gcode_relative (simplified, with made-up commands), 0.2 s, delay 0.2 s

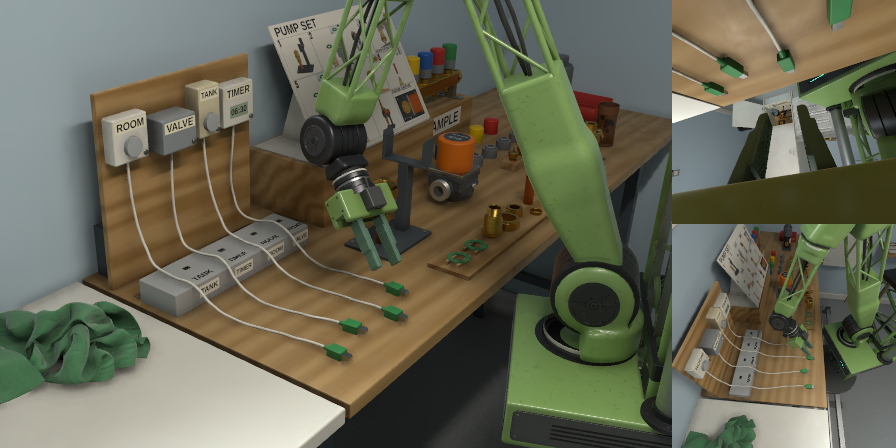R 402 84 97, -52 47 -72, -60 -79 -9, 34. Base. Camera 211 1316 756, 20 -88 -42, -97 -24 3

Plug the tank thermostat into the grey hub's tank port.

G91 G1 X-3.3 Y-0.4 Z-15.3 A0.2 B3.0 C1.9 S33.6
